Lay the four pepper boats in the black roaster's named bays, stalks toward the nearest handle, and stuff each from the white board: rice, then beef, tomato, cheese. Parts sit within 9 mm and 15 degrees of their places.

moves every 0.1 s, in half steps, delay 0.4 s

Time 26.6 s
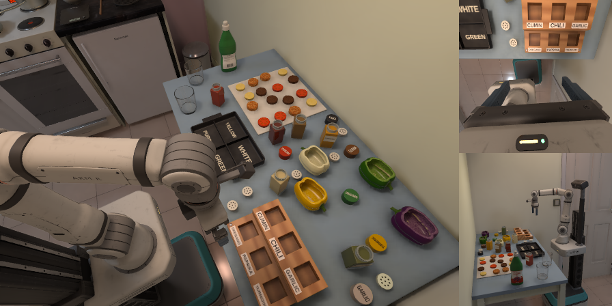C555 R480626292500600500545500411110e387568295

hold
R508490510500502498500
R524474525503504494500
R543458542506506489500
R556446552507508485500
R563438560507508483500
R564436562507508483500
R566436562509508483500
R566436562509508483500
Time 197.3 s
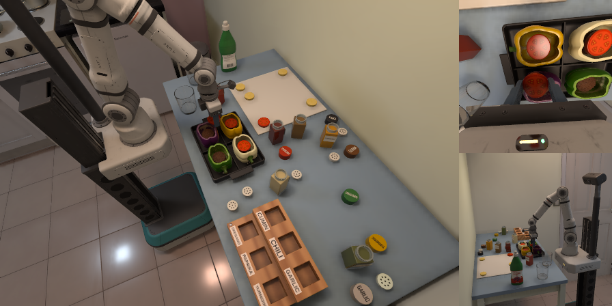C555 R470673407500600501539500408051e407548410

hold
hold
R498524500
R498546500
R500548500
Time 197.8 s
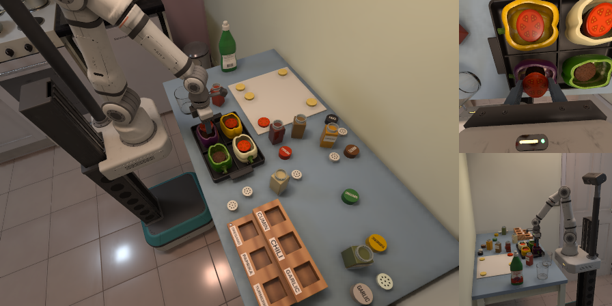C555 R464675402500600500539500408051e402547409

R500534500
R498516502
R498504500500500500505
hold
hold
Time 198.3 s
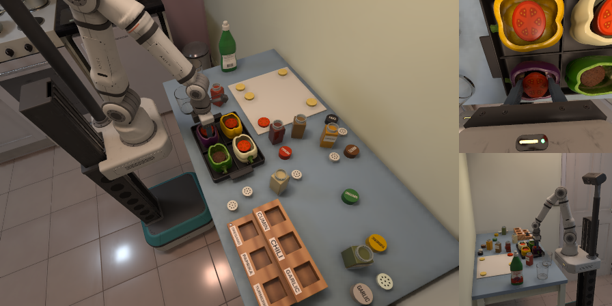C555 R464683402500600500539500408051e409548408

hold
hold
hold
R502482500
R500464500
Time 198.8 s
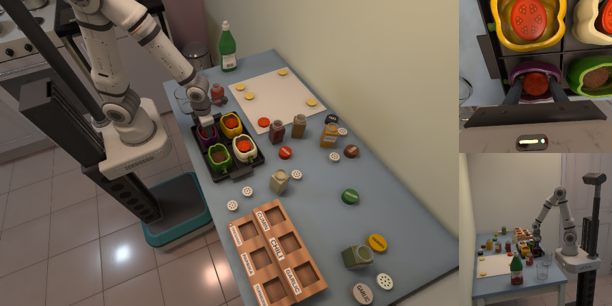C555 R464684402500600500539500408056e411549408

R500460500
R504470503500498500500
R529472509500490500500
R558472518500480502500
R581476526498472502500
R592486530498468502500
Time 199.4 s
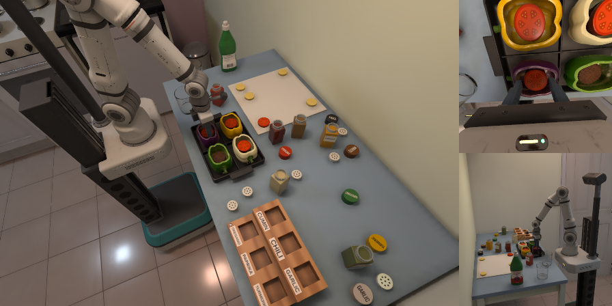C555 R464678402500600500539500408056e405547409

R596492531500468502500
R594496529500468502507
R594498529500466502500
R596500531498466502500
R596502531498468500500
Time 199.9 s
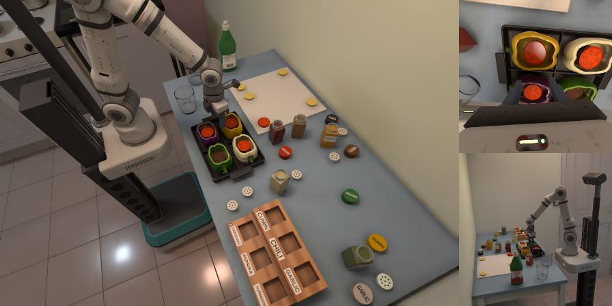C555 R479673407499600499555499417056e412549410

R596508529498468500500
R593520528500468500500
R587532527500470500500
R571540523498476500500
R552540515498482500500
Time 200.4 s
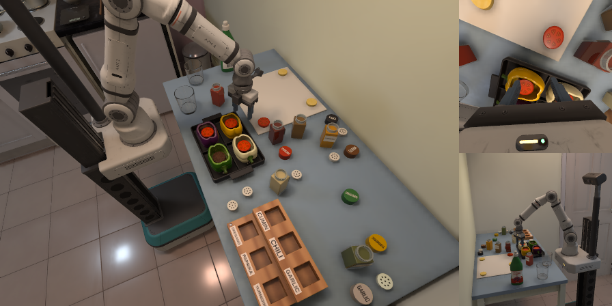C555 R504672415497600497577500437063e431557413

R527526509500490500500
hold
hold
R498498498500500498500
hold
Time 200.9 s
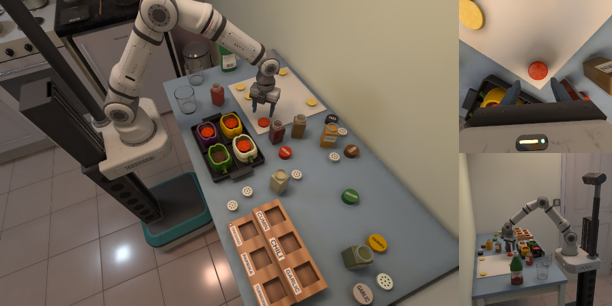C555 R524680421497600495590500457063e449568417

R500500500
hold
hold
R498534498
R497564495
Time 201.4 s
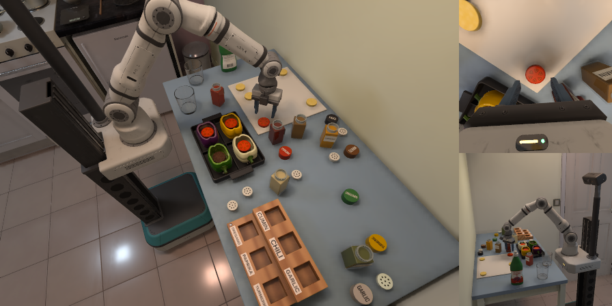C555 R525681421498600495591500458063e450569417

R499566496
R500544498
R498522500
R498508500
R500502500
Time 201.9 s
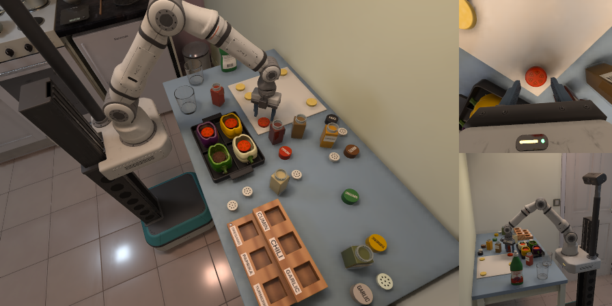C555 R525688421498600495591500458063e453572417

R500500500500500500488
hold
hold
hold
R498500500500500500497
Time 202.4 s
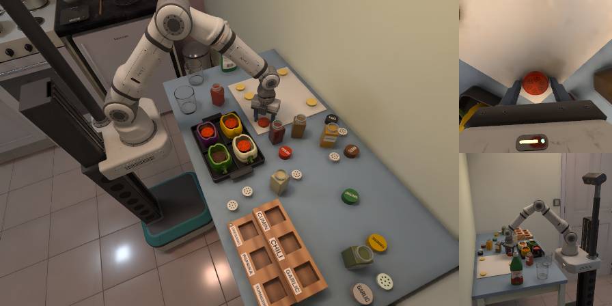C555 R525694421498600495591500458063e456574417

R498500500500500500490
hold
R500498500500500500503
hold
hold
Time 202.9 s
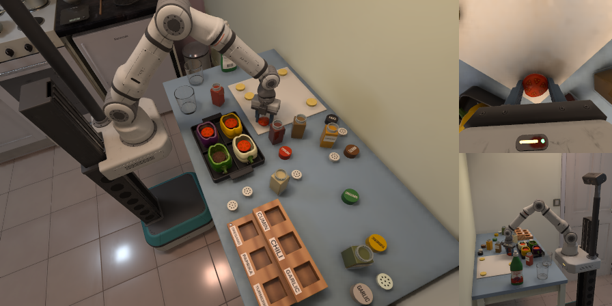C555 R525694421498600495591500458049e456574417

R500500500
hold
hold
R500474500
R496448497
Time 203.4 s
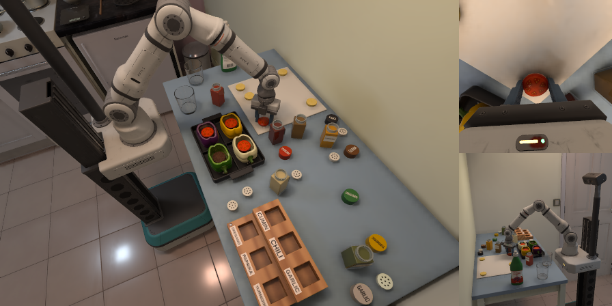C555 R525694421498600495591500458051e456574417

R484426485500506500500
R471420471500514500500
R457416458500520500500
R446420448500524500500
R434446436500530500500
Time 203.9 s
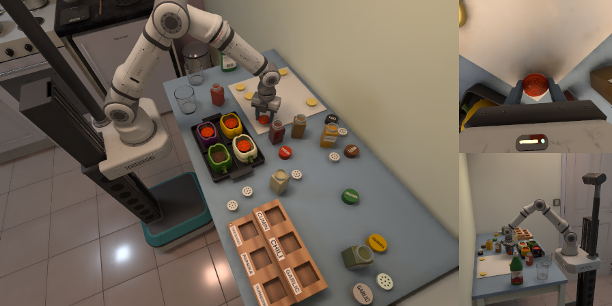C555 R524687420498600495591500458051e451570417

R424476424500534502500
R419498419500536502500
R419504419500538502500
R417506418500538500500
R417508418498536500500
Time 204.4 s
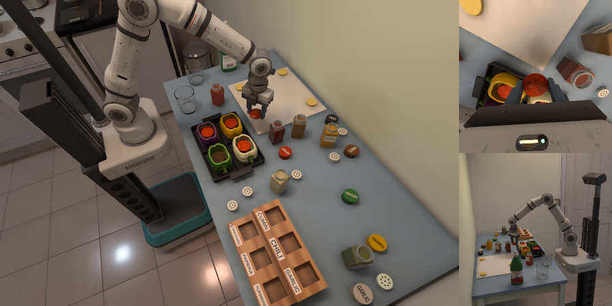C555 R513670409498600496582499442051e437560411

R419512419498536502500
R422514421500536502500
R433516431500532500500
R445518446498524500500
R469512470498514502500
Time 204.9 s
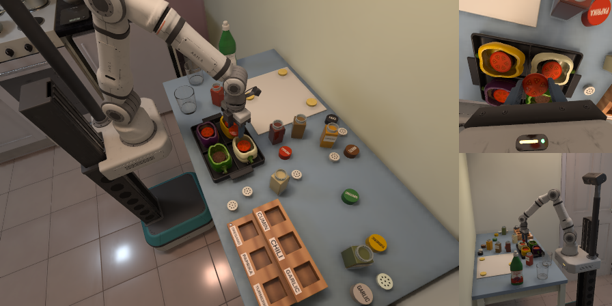C555 R492671388496600497558500419051e423553404

hold
R500500498
hold
hold
hold
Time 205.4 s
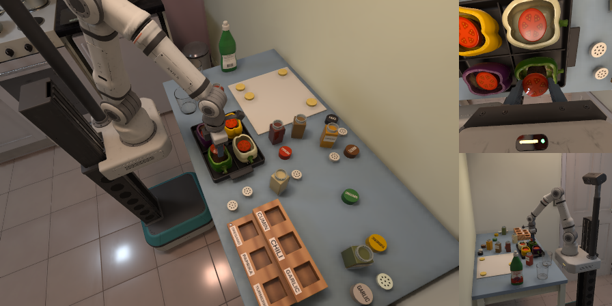C555 R476675373495600498537500407051e417551399

R500512498
R501526496
R501544496
R500550500
R500536502
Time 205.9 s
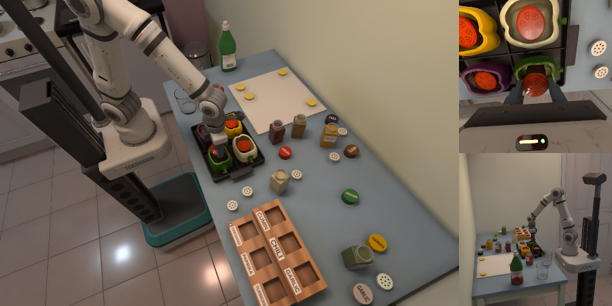C555 R476675372495600498537500407051e417551399

R500512500500500498506
hold
hold
hold
hold
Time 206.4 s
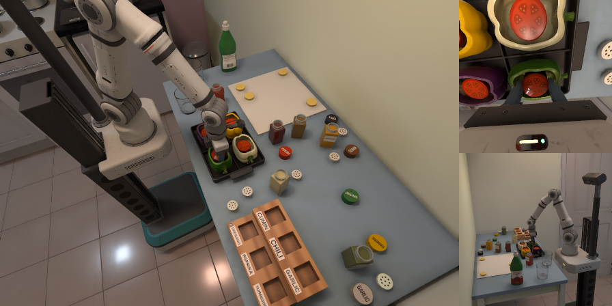C555 R476684372495600498536500407051e423554396

R500500500
hold
hold
R500480500
R500462500
R500460500
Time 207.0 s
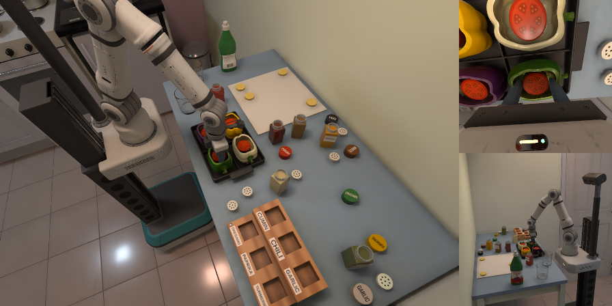C555 R476684372495600498536500407057e423554396

R501472506
R515474533
R525472567
R534478593500502498500
R539488602
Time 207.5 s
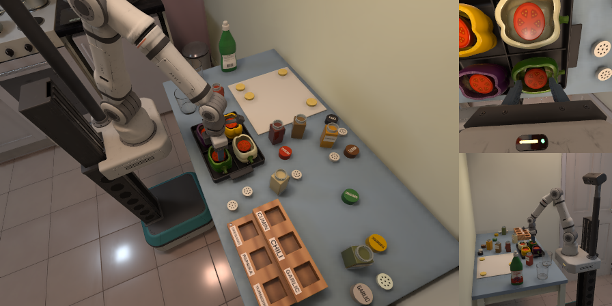C555 R476678372496600498536500407057e419552398

R543494605502502498500
R542496607502502498500
R542496609
R542498609502504498500
R542500609
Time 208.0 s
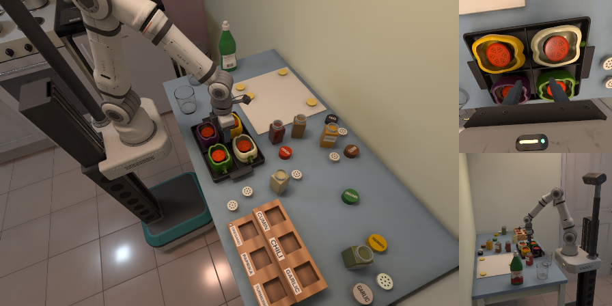C555 R484673392496600498536499407057e418551404

R542502609502502498500
R544504609500502498500
R542508607500502498500
R542514607502502498500
R543520605503502496500
